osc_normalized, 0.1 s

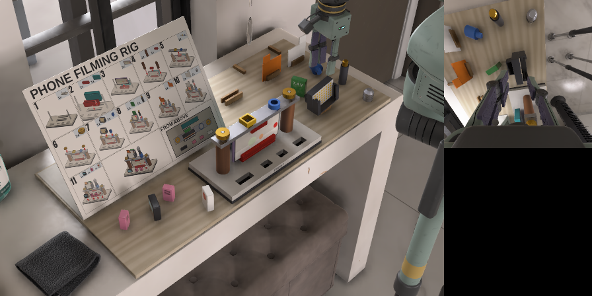R 560 -60 157, 0 0 -100, -99 15 0, 37. Base. Camera -235 953 1039, 56 -48 -68, -65 -76 0

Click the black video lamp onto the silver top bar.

[0.000, -0.013, -0.053, 0.002, 0.001, 0.071, 0.38, 0.000, 0.000, 0.000]
